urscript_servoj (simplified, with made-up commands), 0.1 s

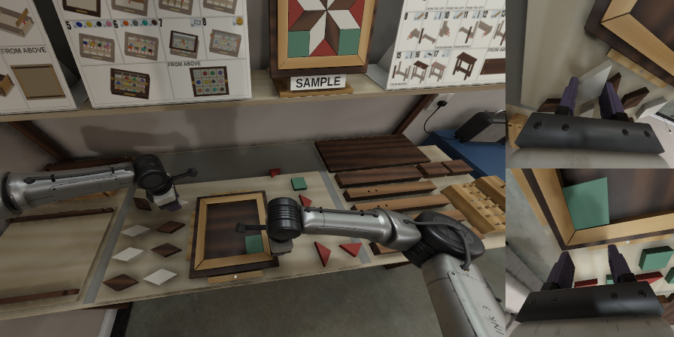R joints 74 27 -86 120 76 -95 -9, 393 -47 82, 0 0 -100, 98 20 0, 56. L joints 106 54 -123 109 92 -68 -8, 491 307 87, 1 -1 -100, -86 -51 -1, 37. Torso joints 354. Base. Head 5 51. Camera 236 7 618, 63 6 -78, 9 -100 0
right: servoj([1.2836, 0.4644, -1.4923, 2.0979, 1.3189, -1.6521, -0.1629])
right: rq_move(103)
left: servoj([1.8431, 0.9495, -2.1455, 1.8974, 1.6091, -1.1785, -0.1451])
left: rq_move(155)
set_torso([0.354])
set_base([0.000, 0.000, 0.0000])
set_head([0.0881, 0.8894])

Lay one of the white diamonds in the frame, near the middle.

right: servoj([1.2919, 0.6505, -1.4954, 2.1727, 1.3384, -1.6249, -0.2584])
left: servoj([1.8354, 0.8822, -2.1329, 1.9480, 1.6016, -1.1735, -0.1039])
left: rq_move(178)
set_base([0.000, 0.000, -0.0001])
